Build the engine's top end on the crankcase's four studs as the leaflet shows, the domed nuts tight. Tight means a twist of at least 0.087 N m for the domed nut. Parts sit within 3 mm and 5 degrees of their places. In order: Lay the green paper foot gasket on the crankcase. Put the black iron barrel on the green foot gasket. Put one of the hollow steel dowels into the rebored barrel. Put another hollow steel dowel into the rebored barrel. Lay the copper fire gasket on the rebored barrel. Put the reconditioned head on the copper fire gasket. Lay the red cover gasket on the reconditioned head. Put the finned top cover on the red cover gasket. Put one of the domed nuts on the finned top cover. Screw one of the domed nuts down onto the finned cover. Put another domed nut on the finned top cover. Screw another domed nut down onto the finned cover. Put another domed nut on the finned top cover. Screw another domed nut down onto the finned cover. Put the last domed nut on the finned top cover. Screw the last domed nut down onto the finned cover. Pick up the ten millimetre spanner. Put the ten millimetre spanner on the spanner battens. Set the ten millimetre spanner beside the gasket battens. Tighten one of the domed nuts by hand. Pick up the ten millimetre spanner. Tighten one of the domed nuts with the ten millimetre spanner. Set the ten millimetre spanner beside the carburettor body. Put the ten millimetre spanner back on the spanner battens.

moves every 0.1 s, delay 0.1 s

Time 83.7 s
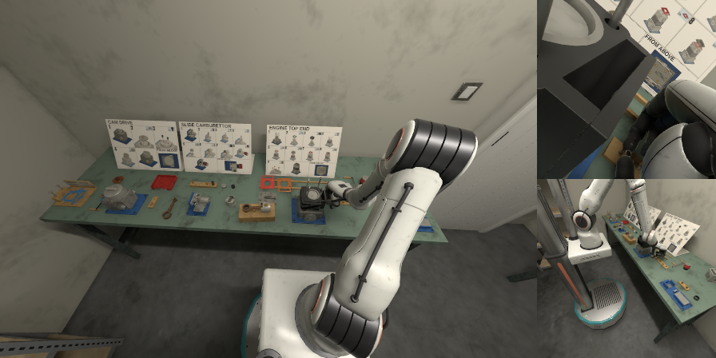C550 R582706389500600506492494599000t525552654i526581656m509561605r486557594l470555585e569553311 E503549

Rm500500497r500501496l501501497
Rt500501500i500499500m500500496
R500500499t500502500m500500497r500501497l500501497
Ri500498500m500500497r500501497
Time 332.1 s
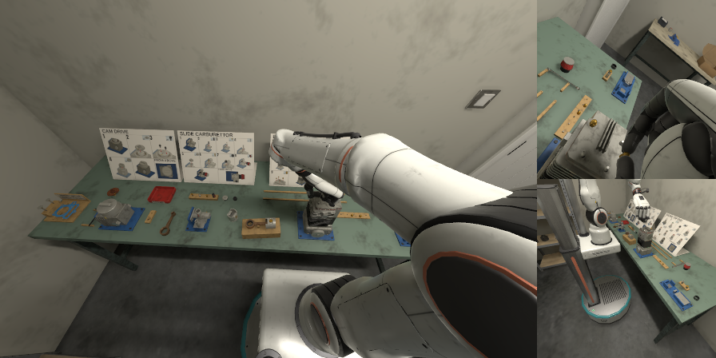C550 R549638348506600500600494495000t525552654i526578657m509563591r486560581l469559574e541530257 E503549

R491500504 B496490500
R490499505 B495489500
R489499505 B495488500
R489500505 B495488500
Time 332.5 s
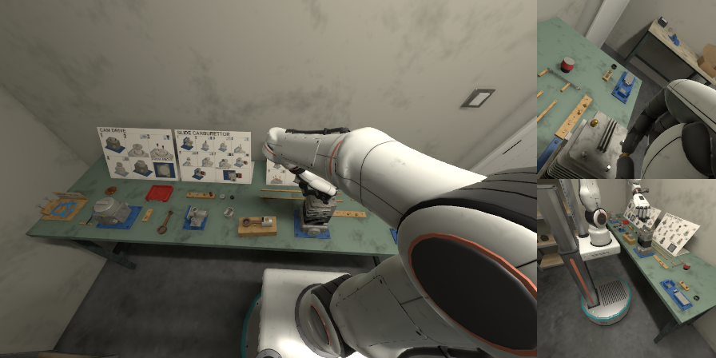C550 R544638350506600500600494495000t525552654i526578657m509563591r486560581l469559574e540530260 E503549

R489500506 B495488500
R488500506 B494487500
R488499505 B494487500
R488499505 B494487500
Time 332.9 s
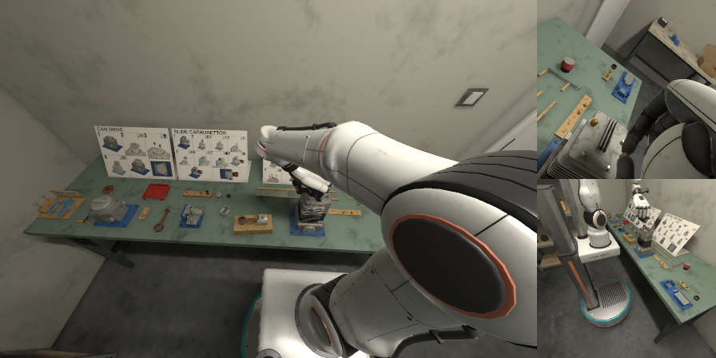C550 R539639352506600500600494495000t525552654i526578657m509563591r486560581l469559574e538530264 E503549

R487500506 B495486500
R487500507 B494485500
R488500507 B494485500
R486499506 B494485500
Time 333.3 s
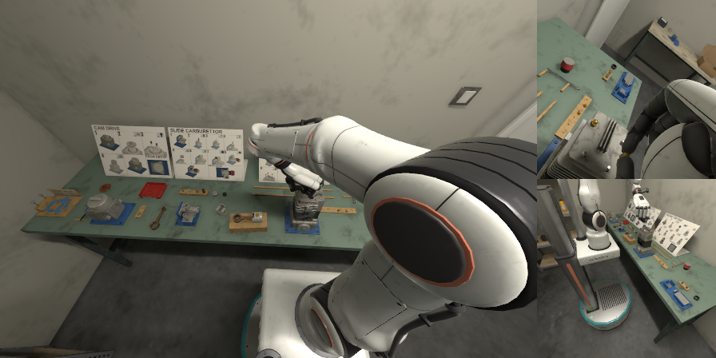C550 R533639355506600500600494495000t525552654i526578657m509563591r486560581l469559574e536531269 E503549

R486499506 B494485500
R486500507 B493485500
R486500507 B493485500
R486500506 B493485500
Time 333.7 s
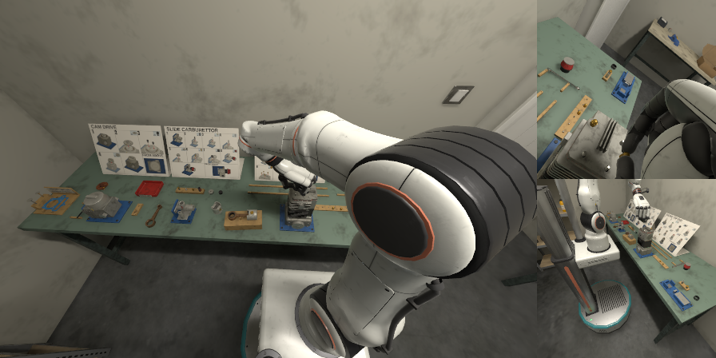C550 R526639358506600499600494495000t525552654i526578657m509563591r486560581l469559574e533532273 E503549

R486500507 B493484500
R485499507 B493484500
R485499507 B494484500
R485499507 B494484500
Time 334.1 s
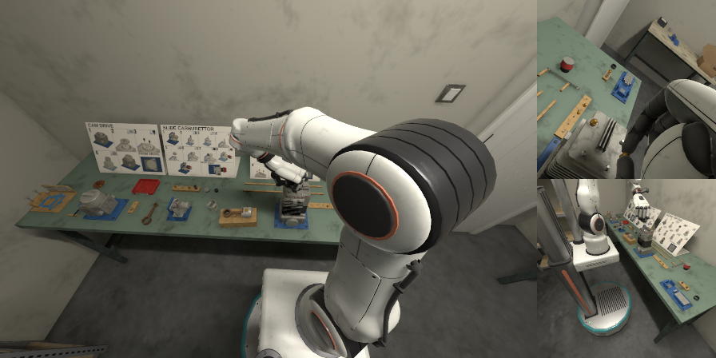C550 R519638361506600500600494495000t525552654i526578657m509563591r486560581l469559574e530533278 E503549

R485500507 B493484500
R485500507 B493484500
R485499507 B493483500
R486499507 B493483500
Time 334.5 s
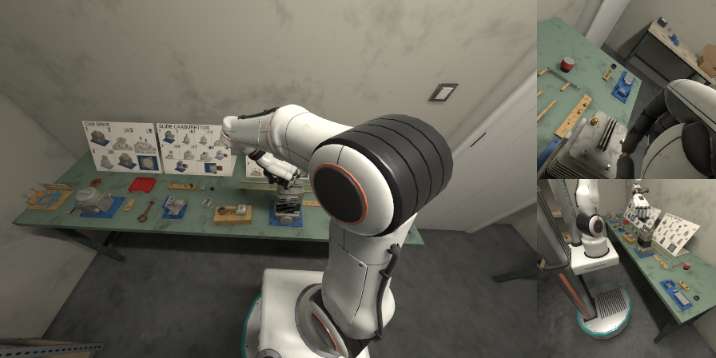C550 R512639365506600500600494495000t525552654i526578657m509563591r486560581l469559574e526534282 E503549

R486500506 B493484500
R485500507 B493484500
R485499507 B493484500
R486499507 B493484500
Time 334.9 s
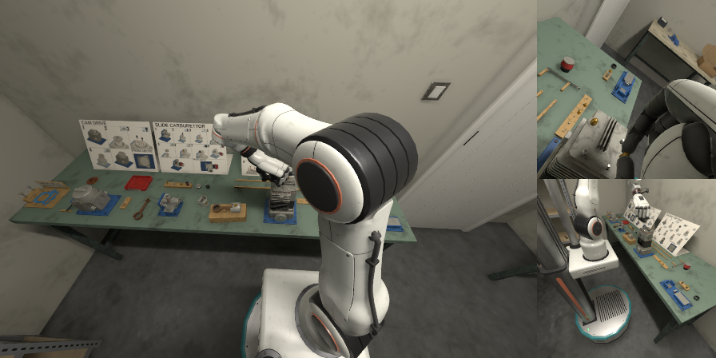C550 R506639368506600499600494495000t525552654i526578657m509563591r486560581l469559574e522536286 E503549

R486499507 B493485500
R486500506 B493485500
R486500506 B494484500
R487499506 B494484500
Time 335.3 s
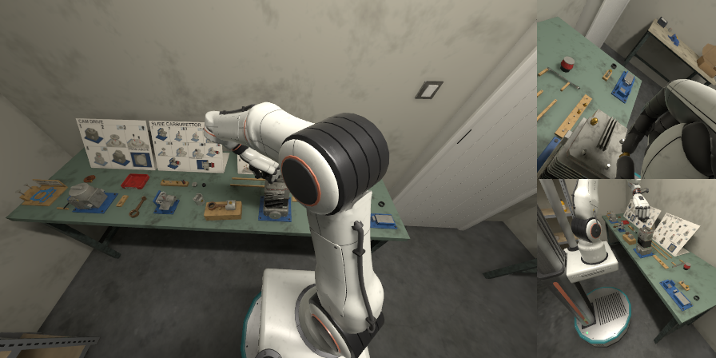C550 R499639371506600499600494495000t525552654i526578657m509563591r486560581l469559574e518539290 E503549

R487499507 B494485500
R486499506 B494486500
R486500506 B494485501
R488499506 B494486500
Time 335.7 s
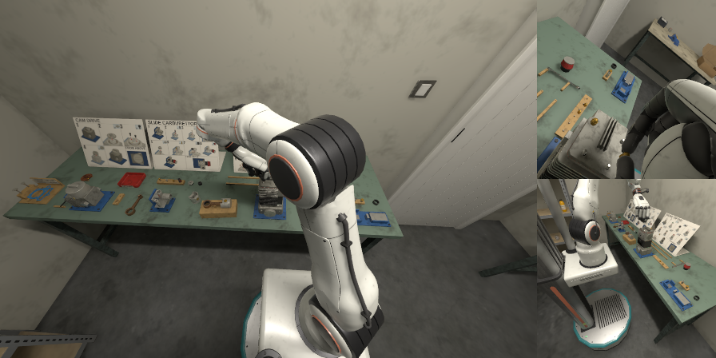C550 R492639374506600499600494495000t525552654i526578657m509563591r486560581l469559574e515541294 E503549

R489499506 B494486500
R488499506 B494487500
R488500505 B494487500
R488500504 B494487500
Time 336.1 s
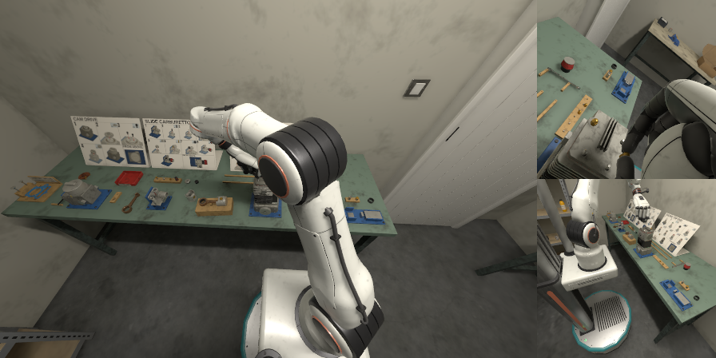C550 R487638377506600499600494495000t525552654i526578657m509563591r486560581l469559574e511544297 E503549

R489499505 B495487500
R490499505 B495488500
R490499505 B495489500
R490499504 B495489500
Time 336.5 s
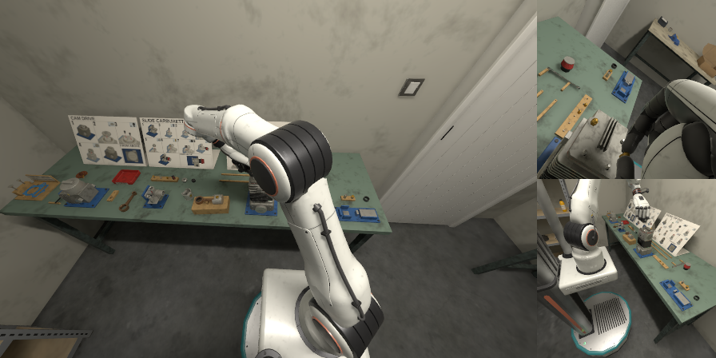C550 R481639379506600499600494495000t525552654i526578657m509563591r486560581l469559574e508547300 E503549

R490499504 B495489500
R492500504 B496490500
R492499503 B496491500
R492499503 B496491500
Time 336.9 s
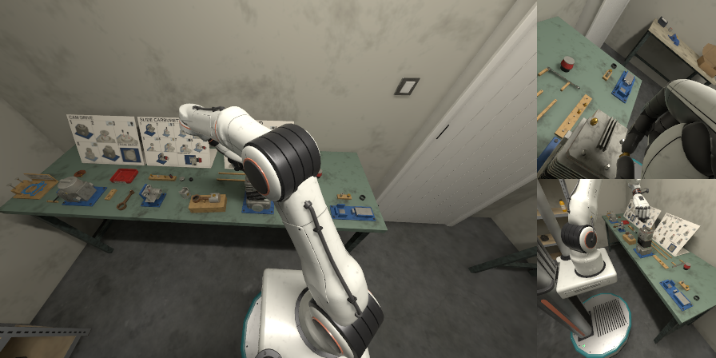C550 R477639381506600499600494495000t525552654i526578657m509563591r486560581l469559574e505550302 E503549

R493499502 B496491500
R494499503 B497492500
R494499503 B497493500
R494500502 B497493500
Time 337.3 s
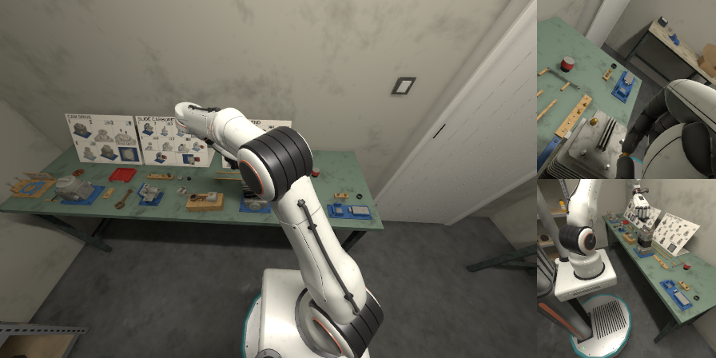C550 R473638383506600500600494495000t525552654i526578657m509563591r486560581l469559574e503552304 E503549

R495499501 B497494500
R496498501 B498495500
R496499502 B498495500
R497500502 B498495500
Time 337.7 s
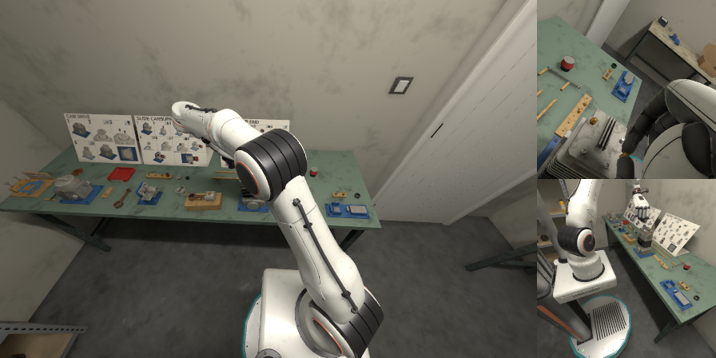C550 R471639384506600499600494495000t525552654i526578657m509563591r486560581l469559574e501554305 E503549

R498499501 B498496500
R498498500 B499497500
R498499500 B499498500
B499498500
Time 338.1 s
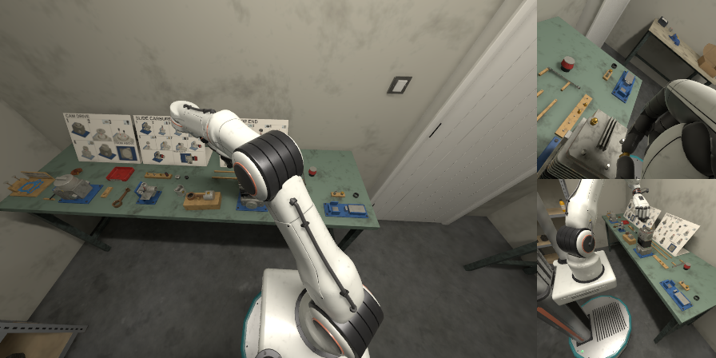C550 R469638385506600500600494495000t525552654i526578657m509563591r486560581l469559574e500556306 E503549

R500499499
hold
hold
hold
hold
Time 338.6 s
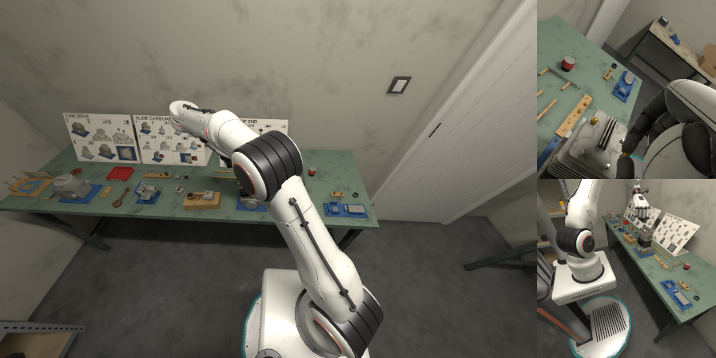C550 R469639385506600499600494496000t525552654i526578657m509563591r486560581l469559574e500556306 E503549

R502506499
R503513499
R503516499
R503513500
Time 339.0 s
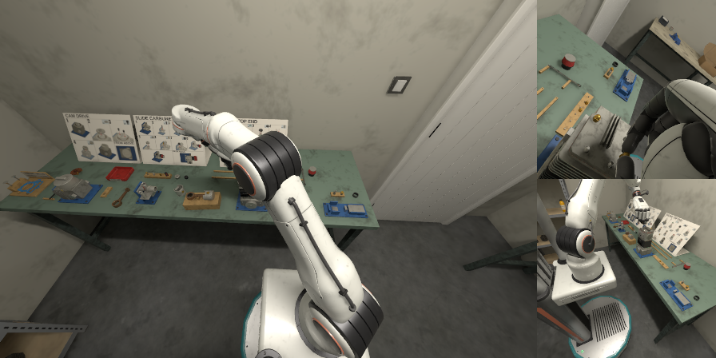C550 R469643385506600499600494496000t525552654i526578657m509563591r486560581l469559574e500557306 E503549

R502507499501500500500
hold
hold
R501498499500500500500
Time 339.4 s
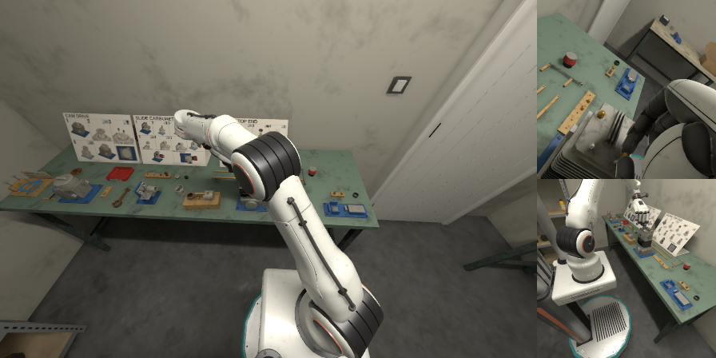C550 R470646385506600500600494495000t525552654i526578657m509563591r486560581l469559574e499557307 E503549

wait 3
R501499499
hold
R502499498
hold
hold
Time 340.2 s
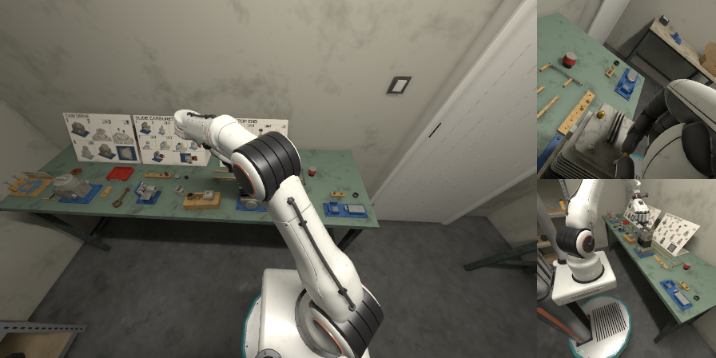C550 R470646385506600500600494495000t525552654i526578657m509563591r486560581l469559574e499557307 E503549

hold
R500503499
R500507499
R500507499
R501505499
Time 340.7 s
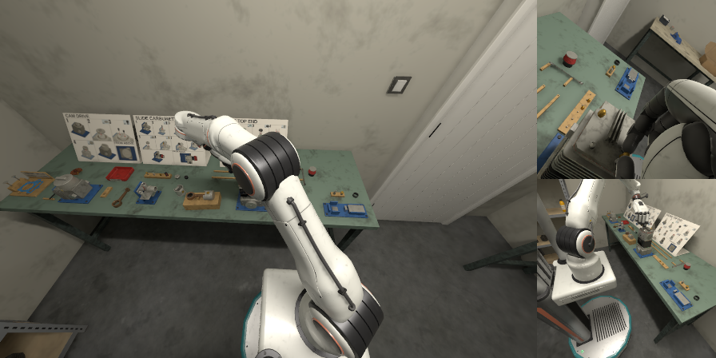C550 R470647385506600500600494495000t525552654i526578657m509563591r486560581l469559574e499558307 E503549

R501504499
R501503499
R501501499
Rt502503499
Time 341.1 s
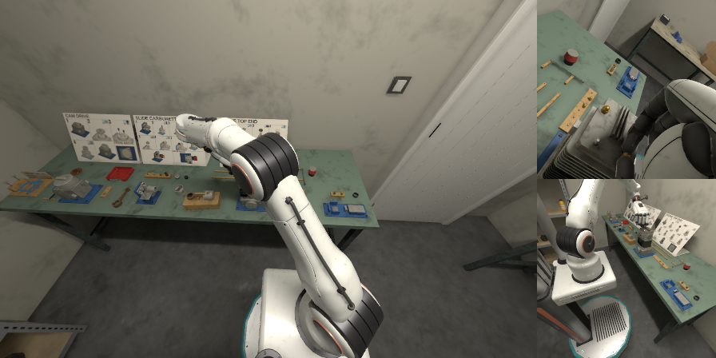C550 R470649385506600500600494495000t525552654i526578656m509563591r486560581l469559574e499558307 E503549

hold
hold
R500499500500513498500t502506498i501494497m500500501l500500501
R499498500500527497500t502510496i502491495
R499500501501538502500m500500499r499501499l500500499
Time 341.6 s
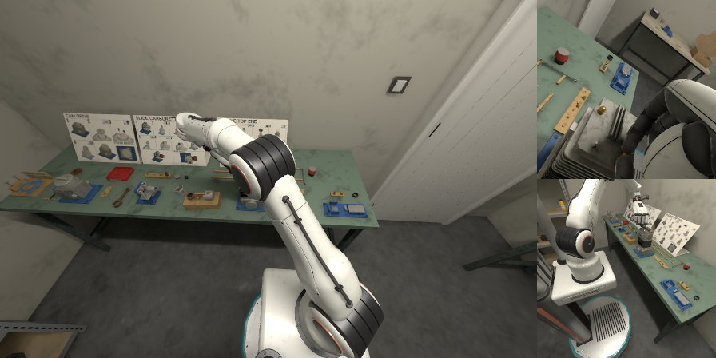C550 R469649385508600499598492482000t526552654i526578656m509563591r486560582l469559574e498560310 E503549

R500500500503544507500i501490495r499501498
R501500500505545509500m500501498
R501499499506543508500l501501499
R500499499508538508500
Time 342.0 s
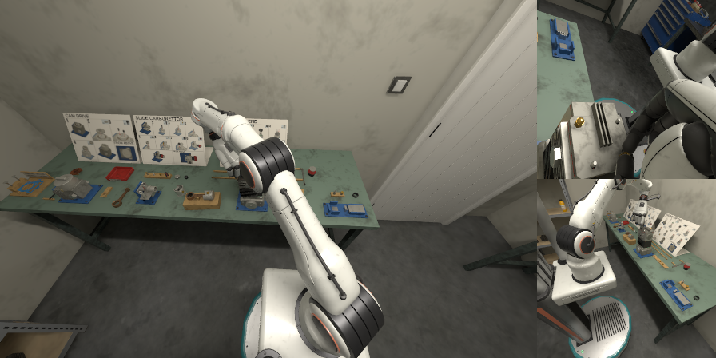C550 R469649385499600503569503427000t526553654i526578656m509564590r485561580l469559573e499569319 E503549

R500499499510533507500
R500498499511532506500
R500498499508533504500
R500499500505529503500
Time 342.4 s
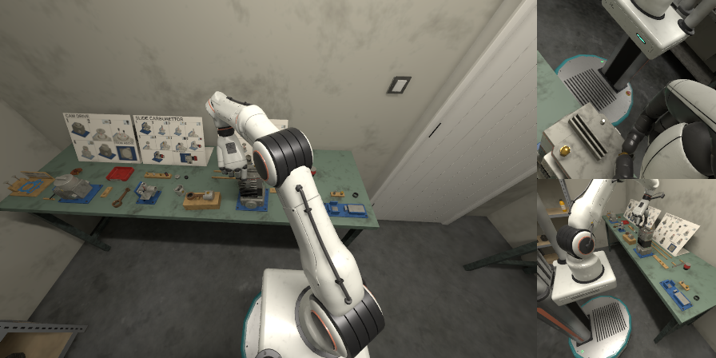C550 R468649386497598519524519405000t526553654i526578657m509564590r485561580l469560573e507562318 E503549

R500499500502516502500
hold
hold
R501496499t500508496i502491495
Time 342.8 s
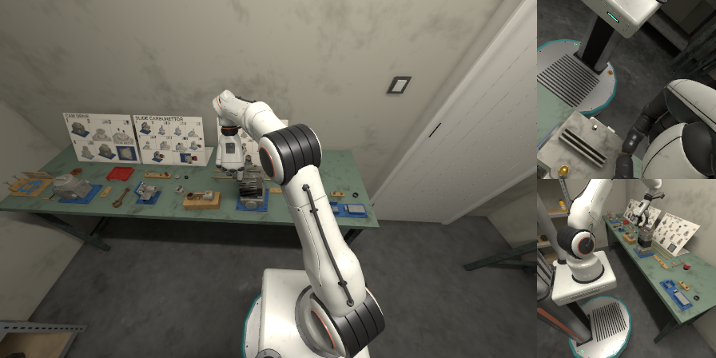C550 R468649386500598521503521402000t526553654i526578657m509564590r485561580l469560573e510559316 E503549

R501494499t500503498i501496498l500500499
R501493499501499501500t500499500i500501500l500500501
R502492499500495500500l500500501
R502494499497482499500t500497501i499502500l501500500
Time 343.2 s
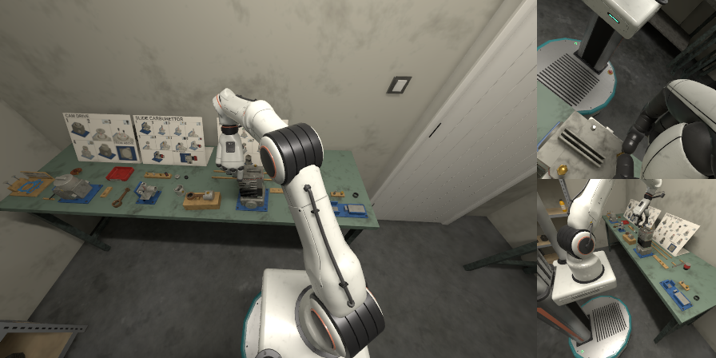C550 R468647386499598522504522402000t526554654i526579657m509564590r485561580l468560573e511558316 E503549

R502497499493468498500t499495501i499506500m500499504r500499502l501499502
R501500500491464497500m500498507r500500505l501497507
R501501500490465495500m500497510r500499506l501498505
R501501499491466493500t499499500m500500506r500499504l502497505
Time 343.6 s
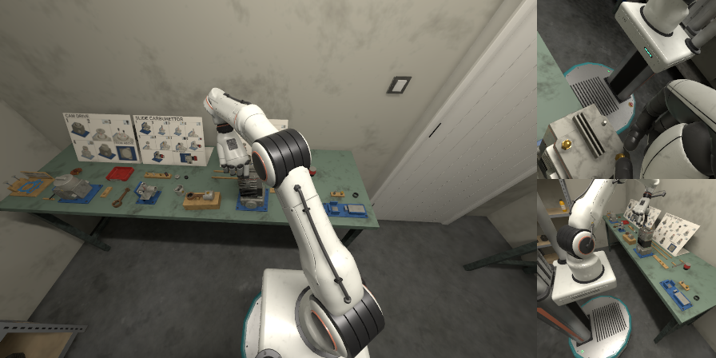C550 R468646386494599510548512413003t526549655i525584657m509562595r485560584l469557577e507563318 E503549

R500502498492461491500m499501505r501496506l501498504
R501502498494453490500m499501505l501498504
R501501498495448487500m500500503r500499506
R501497498496447483500m500500503r500500503l501500502
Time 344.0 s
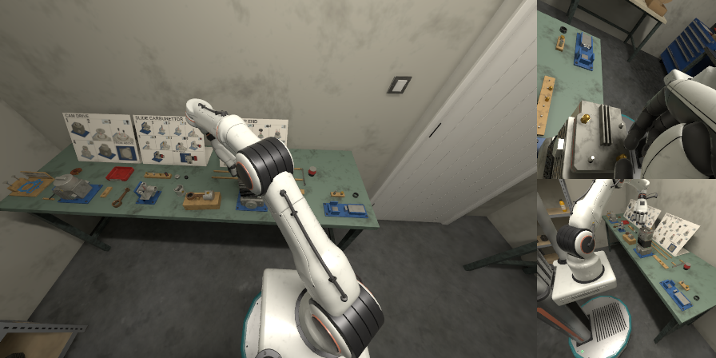C550 R469647385504600498591496458004t525548655i525585657m509562602r486556590l470555582e499567317 E503549

R500497497499449482500m500500503r500500503l500501502
R500498497502451484500
R501498498503455489500r500500501
R502498498503458495500
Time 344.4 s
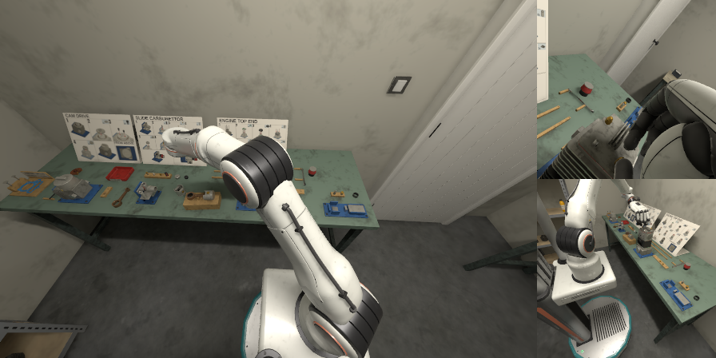C550 R471646386526596508591473530004t525548655i525585657m509562605r486557594l469555584e496557303 E503549

R503498498502459499500
R503498497501460500500
R502499498501461501500
R502499499501461501500
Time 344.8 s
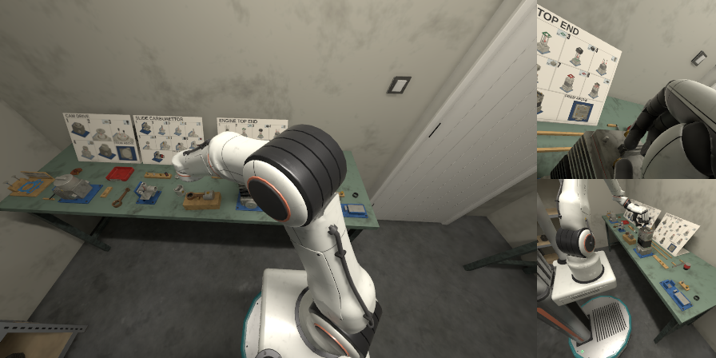C550 R471646387519595524557470576004t525548655i525585657m509562605r486557594l469556584e508542288 E503549

R503501499500462501500
R503504498500463502500
R502507498500467502500
R502505497500479501500
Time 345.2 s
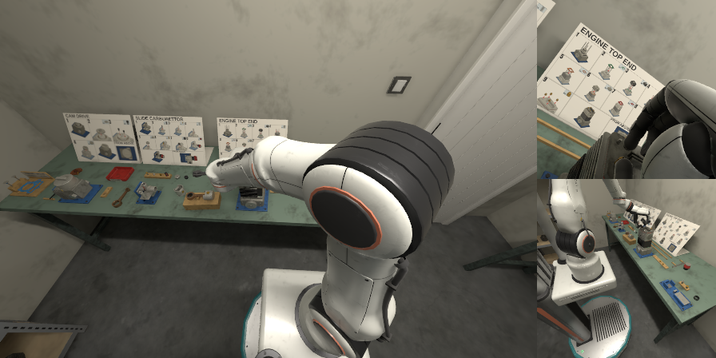C550 R470647388503595530508470595004t525548655i525585657m509562605r486557594l469556584e525534277 E503549

hold
hold
hold
R501501499t500503500i501496500
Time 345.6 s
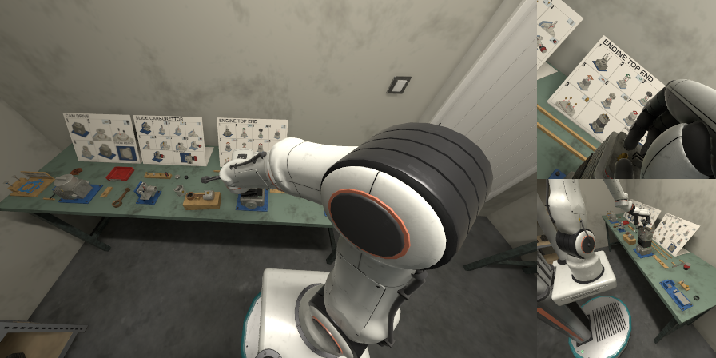C550 R470648387499595530496470595004t525548655i525585657m509562605r486557594l469556584e529532274 E503549

Rt500505500i501495500
R501501500i501494500
Rt499504500i500494500
R501499500500501501500t500499500i500494500
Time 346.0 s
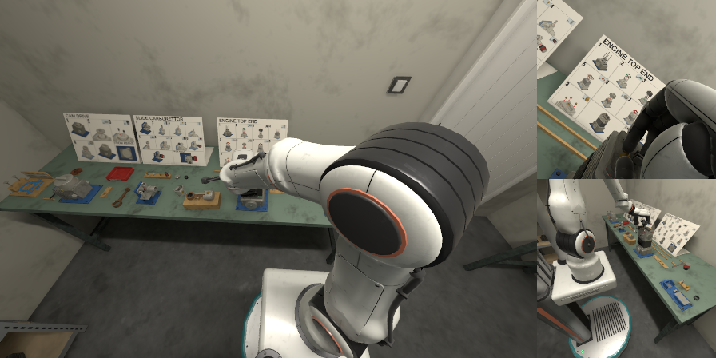C550 R470649387499595530496470595000t525552655i526581657m509562605r486557594l469556584e528533275 E503549

R501499500500503501500t500501498i500498498
R501499500500515500500t501506496i501495495m500500496r500501497l501500497
R500499499500528499500t502510495i502492494m500500495r500500496l501501496
R498499499500536499500t501511495r500500496
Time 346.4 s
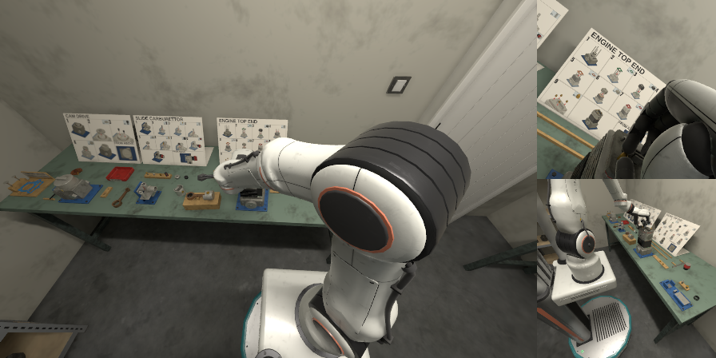C550 R470648387503595530512470595000t524551654i526577655m509562603r486557592l470556583e526533276 E503549

R498500499500539499500t502511495m500500495r500500496l501501496
R498500500500540499500i501493497m500500496r500500496
R498500500500541499500t502512495m500500496r500500496l501501497
R498500501500542499500m500500496r499501496l500501497
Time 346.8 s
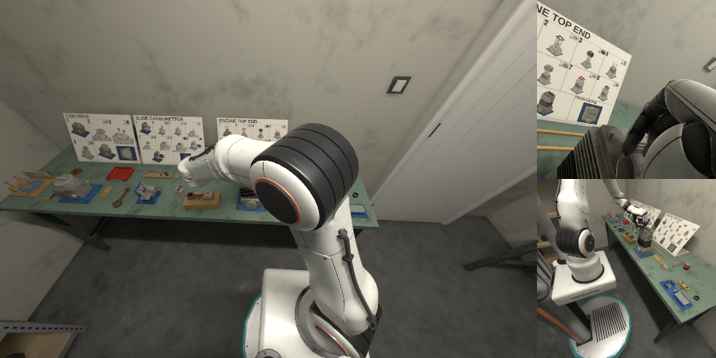C550 R471648386519595524562470573000t524552654i527577656m509562597r486557587l470557578e511540286 E503549

R498500501499541500500m500500496r499501496l500501497
R499500502499539501500m500500496r500501496l500501497
R500501502499539504500m500500496r500501496l500501497
R501502502499542511500
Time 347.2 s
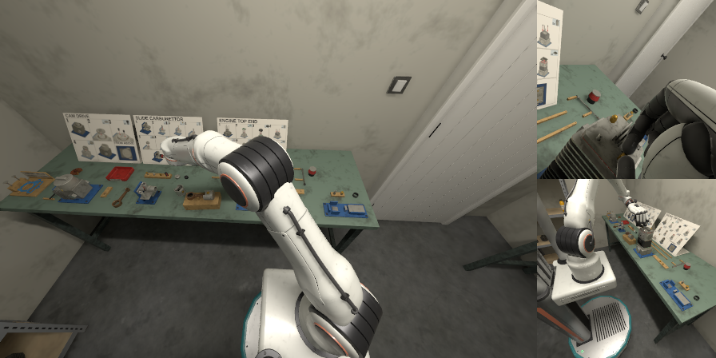C550 R470648385527596508593472525000t523553654i526578656m509562592r486558582l470558574e496555301 E503549

R502503501500545517500t503510495m500501497r499502498l500501498
R502502501502548517500
R501502501504549514500
R501502501506549511500m500501500r500502499
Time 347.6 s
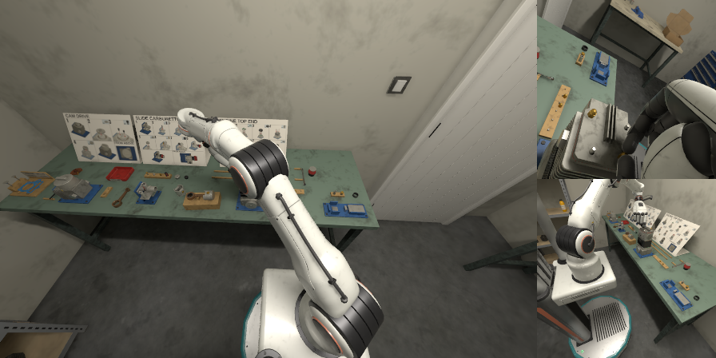C550 R469649385507600498591493459000t524554654i526578656m509563589r486559580l469560572e495567315 E503549

R501501500507546509500
R501500500508539508500
R501500499509533507500
R501500499510531506500
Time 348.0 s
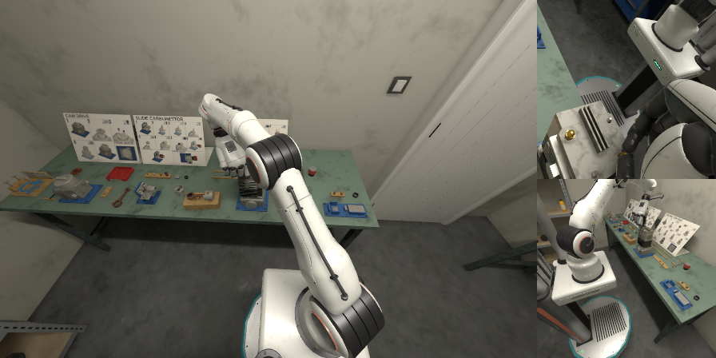C550 R468649385497599510548510413000t525554654i526579656m509564589r486561579l469560572e503567320 E503549

R501500500509533504500
R501500500506531503500
R501500500503519503500
hold
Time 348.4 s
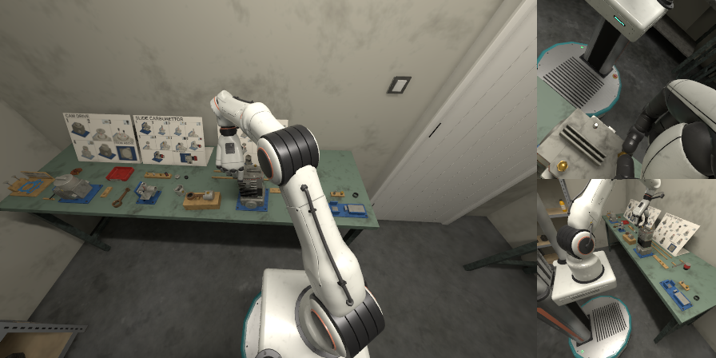C550 R468649386500598521505521402000t525553654i526578656m509564589r486561579l469560572e510559317 E503549

hold
R502497500t501508496
R502495500t500504498i500496498
R502493499500499500500t500499500i500500499
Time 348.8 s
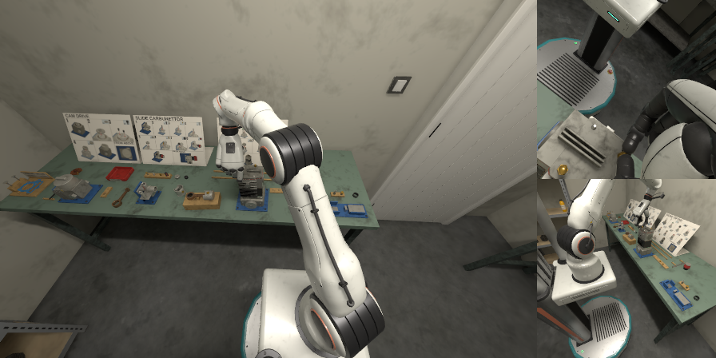C550 R468648386499598521503521402000t525554654i526579657m509564589r486561579l469560572e511558316 E503549

R502492499500495500500t500498500i500501499
R502495499497482499500t500497500i500502499
R502497499493468498500t500495501i499505501m500498504r500498503l501498503
R501500500491464497500i500505501m500499508r500499505l500498505
